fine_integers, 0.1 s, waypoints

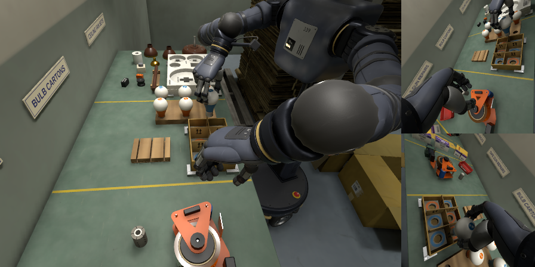R 520 101 184, -1 0 -100, 86 51 -1, 49, tips 15 10 124, 24 74 125, 6 74 126, -9 41 58, -21 40 52. L 629 448 252, 0 0 -100, -50 86 0, 27, tips 15 -26 124, 21 -68 125, 4 -68 125, -13 -68 122, -27 -71 109. Camera 774 657 574, -28 -68 -67, -94 35 4
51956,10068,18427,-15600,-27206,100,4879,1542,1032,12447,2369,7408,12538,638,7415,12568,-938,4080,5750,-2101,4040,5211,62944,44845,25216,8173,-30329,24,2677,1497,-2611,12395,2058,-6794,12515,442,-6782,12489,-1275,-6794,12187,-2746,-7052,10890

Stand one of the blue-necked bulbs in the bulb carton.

56525,18553,18277,-15778,-27207,19,3379,1620,2869,12256,2254,6512,12422,615,6407,12343,-992,4135,5686,-2082,4090,5163,62918,44818,25226,8168,-30327,34,2558,1496,-2622,12395,2061,-6800,12514,444,-6788,12486,-1277,-6800,12185,-2736,-7082,10889
